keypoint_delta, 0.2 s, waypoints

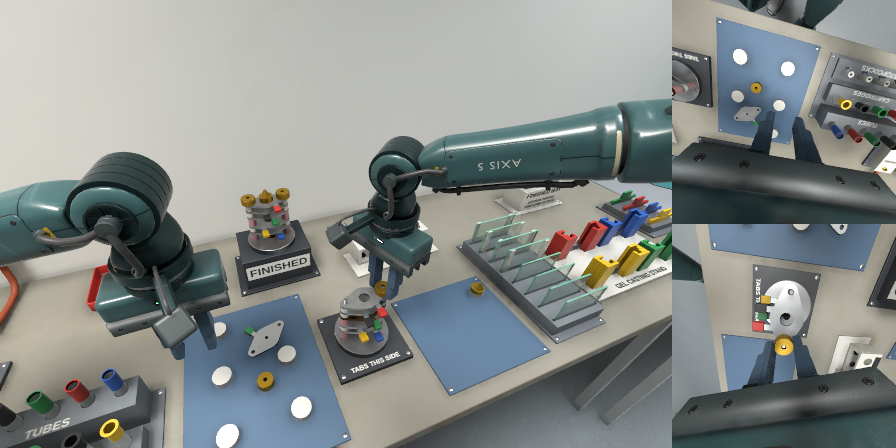R 77 386 348, 0 100 -1, -66 1 75, 25. L -173 348 222, 0 100 1, -93 0 -36, 26. Base. Head 0 37. Camera 505, 0 60 80, 100 0 0

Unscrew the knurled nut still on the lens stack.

R501500499502501523494499480 L500500500500499500500499500 B500500500
